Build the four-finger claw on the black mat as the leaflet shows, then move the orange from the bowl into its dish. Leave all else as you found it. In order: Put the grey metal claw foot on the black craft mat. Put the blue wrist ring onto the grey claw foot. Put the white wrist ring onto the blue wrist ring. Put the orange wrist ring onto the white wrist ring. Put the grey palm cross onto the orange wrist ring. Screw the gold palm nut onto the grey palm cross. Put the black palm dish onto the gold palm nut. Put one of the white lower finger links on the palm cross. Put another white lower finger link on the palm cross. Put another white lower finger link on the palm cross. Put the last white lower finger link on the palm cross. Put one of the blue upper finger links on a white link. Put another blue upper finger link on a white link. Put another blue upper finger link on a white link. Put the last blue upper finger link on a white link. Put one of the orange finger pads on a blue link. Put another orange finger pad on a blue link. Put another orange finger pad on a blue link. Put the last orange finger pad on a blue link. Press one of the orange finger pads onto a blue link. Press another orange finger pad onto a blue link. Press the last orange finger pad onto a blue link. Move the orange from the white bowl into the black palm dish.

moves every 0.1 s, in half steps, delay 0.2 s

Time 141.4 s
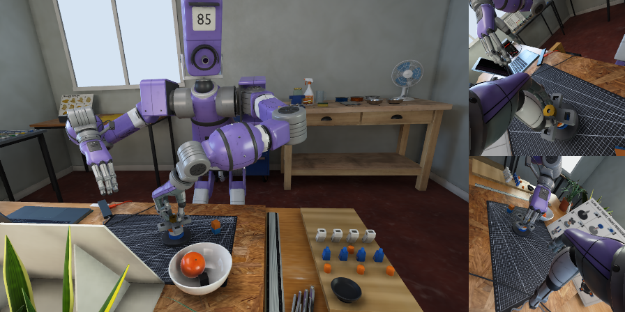C518 R398576427499600500563501422096t515488623i521606624m504606625r487607622e354561504 L451596408500600500581500441019t516472624i524437625m506438625r490458556e531538422

L502500501499600497500e395492497
L502502501498600499500
L500500500499600497500t499488497r500499500
L500500500497600496500e411486515
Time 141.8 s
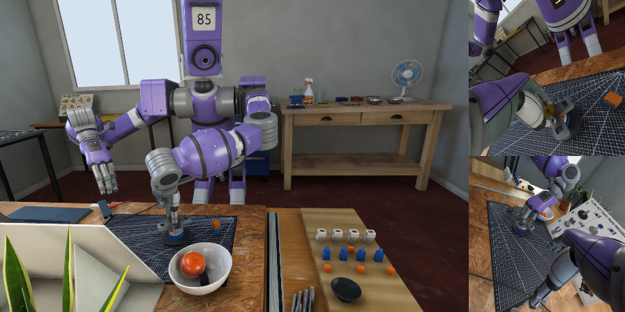C518 R398576427499600500563501422096t515488623i521606624m504606625r487607622e354561504 L451596408500600500519501402019t516472624i524437625m506438625r490458556e510537422

L500500500497600496500
L501500498497588496500
L501500498498574499500e469484508
L501500498498548499500
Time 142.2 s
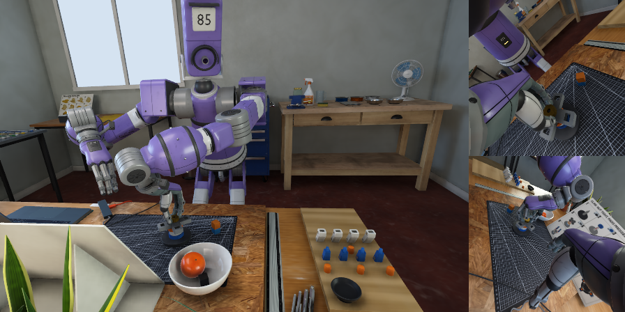C518 R398576427499600500563501422096t515488623i521606624m504606625r487607622e354561504 L451596408500600501449500414019t515472624i524437625m506438625r490457556e495535425

hold
hold
L499500497498502499500t500493498i499506498m500502499
Lt500497499i500503499m500501499
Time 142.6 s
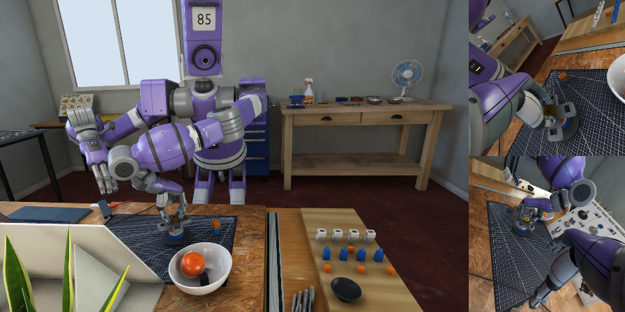C518 R398576427499600500563501422096t515488623i521606624m504606625r487607622e354561504 L451596408500600500427500432019t514472624i524437625m506438625r490457556e493534426

L501500498498500499500t501500500i500501500m500501500
Lt500501500i500499500m500499500
Lt500502500i500498500
Lt500502500i500498500m500498500
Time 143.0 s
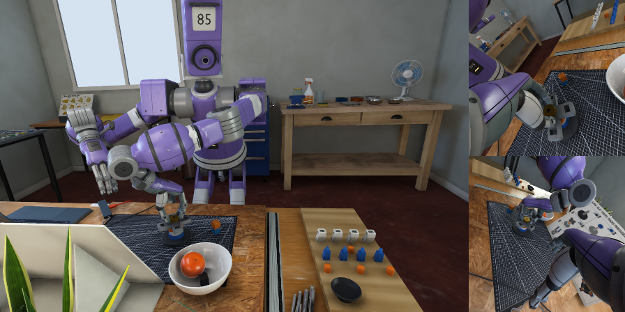C518 R398576427499600500563501422096t515488623i521606624m504606625r487607622e354561504 L451596408500600499426500433023t514473624i524435626m506436625r490457556e493533426

Lt500503500i500497500m500497500
Lt501507500i500492500m500489500r500502504
Lt501506500m500491500r500503506
Lr500503507
Lt500501500m500499500r500501506
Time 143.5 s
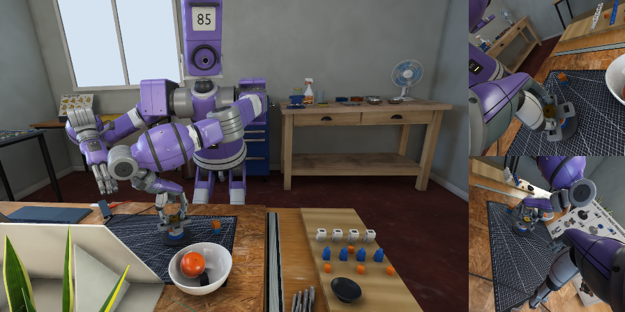C518 R398576427499600500563501422096t515488623i521606624m504606625r487607622e354561504 L452596408501600499426500433037t515479624i524428626m506427625r490459559e493533426

Li499500500
hold
Lr500500501
hold
L500500500500484500500
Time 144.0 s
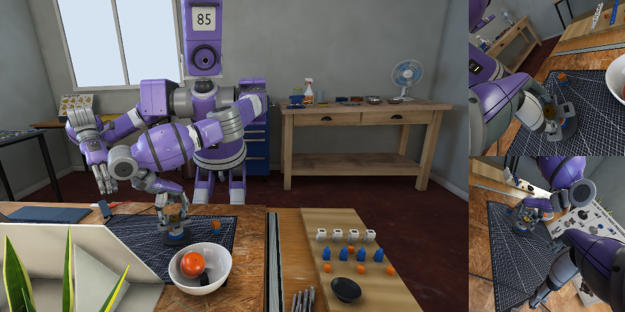C518 R398576427499600500563501422096t515488623i521606624m504606625r487607622e354561504 L452596408501600499426500433039t515480624i523426626m506426625r490460565e493533426

L500500500500460500500
L501500498500436500500
L501500498500416500500e540510489
L500502500500404500500
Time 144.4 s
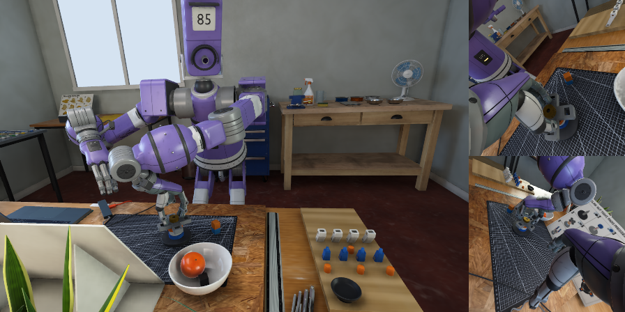C518 R398576427499600500563500422096t515488623i521606624m504606625r487607622e354561504 L452596408501600499447500415039t515480624i523426626m506426625r490460566e495535425

L500500500500402500500
L503500499501402503500e595508486
L503500499501402503500
L500498500499404502500
